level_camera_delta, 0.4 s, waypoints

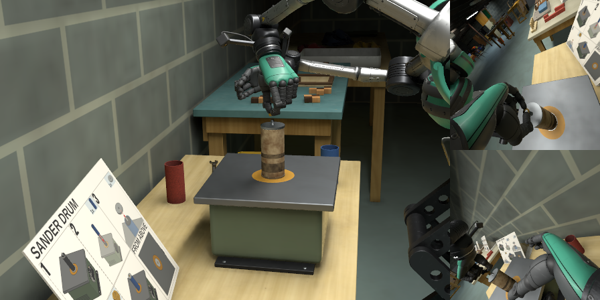R 87 296 1524, 3 18 -98, -100 1 -2, 96, tips 15 -12 123, 21 106 124, 4 106 125, -13 107 122, -28 104 102. L 98 321 1280, 1 100 -1, -29 1 96, 2, tips 19 -34 107, 19 -57 109, 7 -45 63, -10 -43 56, -22 -42 51. Base. Camera 633, -1 30 95, 100 4 0

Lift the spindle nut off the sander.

R500500500501501500500t500500500i500500500m500500500r500500500l500500500 L500500498500562500498t501491495i501509495m500500500r500500500l500500500 B500500500
